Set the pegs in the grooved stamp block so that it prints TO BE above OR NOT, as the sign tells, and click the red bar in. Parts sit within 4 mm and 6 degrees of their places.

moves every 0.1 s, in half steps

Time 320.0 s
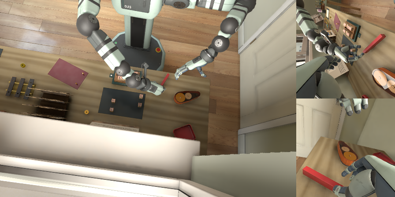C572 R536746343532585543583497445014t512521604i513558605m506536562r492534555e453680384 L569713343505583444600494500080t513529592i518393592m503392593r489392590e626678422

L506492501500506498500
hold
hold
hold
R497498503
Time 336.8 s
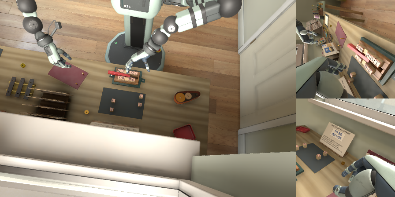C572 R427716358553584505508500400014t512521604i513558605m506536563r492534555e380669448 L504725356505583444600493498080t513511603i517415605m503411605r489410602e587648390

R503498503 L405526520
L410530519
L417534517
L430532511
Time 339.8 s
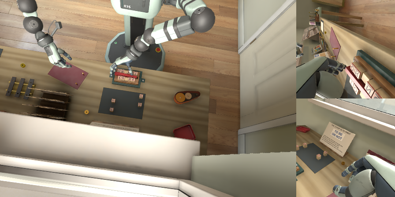C572 R428716358553585505508500400014t512521604i513558605m506536563r492534555e381669448 L487742359500583444599494490080t513511603i517415605m503411605r489410602e566655378

L516500500
L513500499
L510500500
L508500502
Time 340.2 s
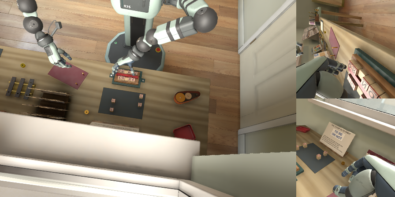C572 R428716358553585505508500400014t512521604i513558605m506536563r492534555e381669448 L489742359500583444599494490080t513511603i517415605m503411605r489410602e568656378

L504502501
L502506502
L500508502
L500508502
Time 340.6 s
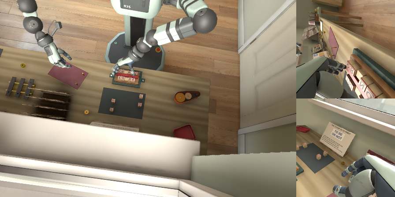C572 R428716358553585505508500400014t512521604i513558605m506536563r492534555e381669448 L489744359500583444599494490080t513511603i517414605m503411605r489410602e568657378

L498506502i501496499
L495500503i501495498
L495488503
L500478502i500498499
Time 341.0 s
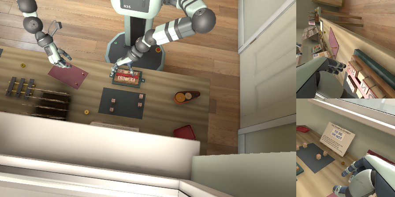C572 R428716358553585505508500400014t512521604i513558605m506536563r492534555e381669448 L488743359500583444599494490080t513511603i518413605m503411605r489410602e567656378

L506476501
L510480500
L508488500i500497499
hold
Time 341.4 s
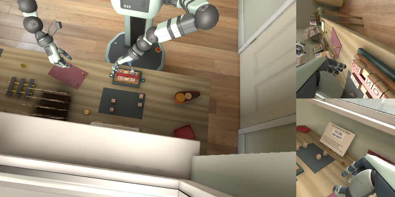C572 R428716358553585504508500400014t512521604i513558605m506536563r492534555e381669448 L489740359500583444599494490080t513511603i517413605m503411605r489410602e569654380

hold
hold
L504500501508500500500t500501499i500498499m500498499r500499500
L506502499516500501500t500502499i500497499m500497499r500498499e519514496
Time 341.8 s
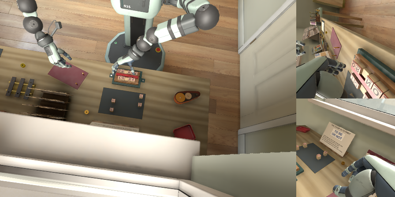C572 R428716358553585504508500400014t512521604i513558605m506536563r492534555e381669448 L489740359500585447599494490080t513511603i517412605m503410605r489409602e569654380

L507502497520500504500
L509502496523498505500
L509504496526498504500
L509504496526500504500
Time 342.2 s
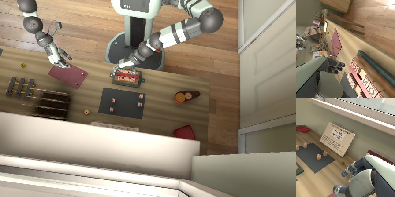C572 R428716358553585505508500400014t512521604i513558605m506536563r492534555e381669448 L491741358498593463600498490080t513513602i518409603m503408604r489408601e574657379

L509504496526500504500
L509504496526498504500
L509504498516498501500
L508504500506500501500
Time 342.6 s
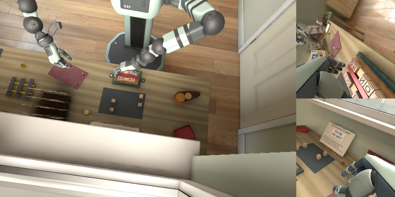C572 R428716358553585505508500400014t512521604i513558605m506536563r492534555e381669448 L492742357496597476600501491080t513513602i518409603m503408604r489408601e577660378

L504508501
L502512502
L502516502
L504516501
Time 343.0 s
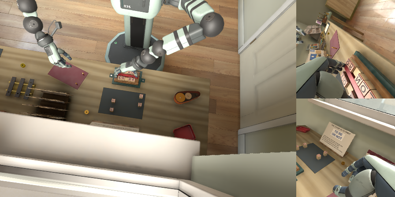C572 R428716358553585504508500400014t512521604i513558605m506536563r492534555e381669448 L492745357496597477600502491080t513513602i518409603m503408604r489408601e577661378

L502516500
L504520501
L504526501
L506528499t501497501
